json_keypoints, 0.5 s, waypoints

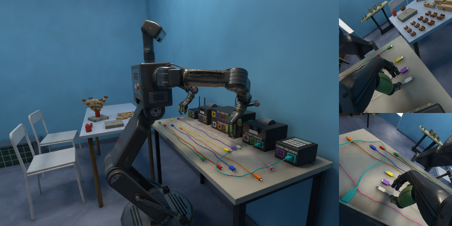R 405 -301 63, 5 -13 -99, -100 -1 -5, 21, tips 15 29 124, 23 65 126, 6 65 125, -10 40 66, -21 39 59. L 399 351 62, 5 15 -99, 100 2 5, 21, tips 15 -29 125, 24 -65 125, 6 -65 125, -10 -40 66, -21 -39 59. Base. Camera -278 -1049 444, 35 91 -24, 93 -37 -5
{"right": {"points": [398.8, -284.9, 181.3, 425.3, -300.5, 63.5, 384.3, -300.9, 61.5], "thumb": [15.2, 28.9, 124.3], "index": [23.4, 65.2, 125.7], "middle": [6.2, 64.8, 125.4], "ring": [-9.7, 39.9, 65.6], "little": [-21.3, 39.1, 59.4]}, "left": {"points": [393.1, 333.3, 180.7, 419.1, 351.3, 63.2, 378.0, 350.4, 61.1], "thumb": [15.0, -28.6, 124.5], "index": [23.8, -64.6, 125.4], "middle": [6.0, -64.9, 125.4], "ring": [-9.8, -40.4, 65.9], "little": [-21.3, -39.5, 59.2]}, "base": [0.0, 0.0, 0.000]}

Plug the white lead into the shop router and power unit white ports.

{"right": {"points": [397.0, -308.3, 147.3, 421.5, -325.5, 29.3, 380.6, -324.9, 27.8], "thumb": [15.3, 28.7, 124.3], "index": [23.8, 65.3, 126.0], "middle": [6.2, 64.9, 125.5], "ring": [-9.7, 39.9, 65.7], "little": [-21.4, 39.3, 59.3]}, "left": {"points": [394.3, 349.2, 145.0, 423.5, 367.6, 28.2, 382.5, 365.7, 24.9], "thumb": [14.9, -29.1, 124.3], "index": [23.8, -64.8, 125.4], "middle": [6.0, -65.4, 124.8], "ring": [-9.8, -40.3, 65.7], "little": [-21.0, -39.5, 59.3]}, "base": [0.0, -0.1, 0.000]}
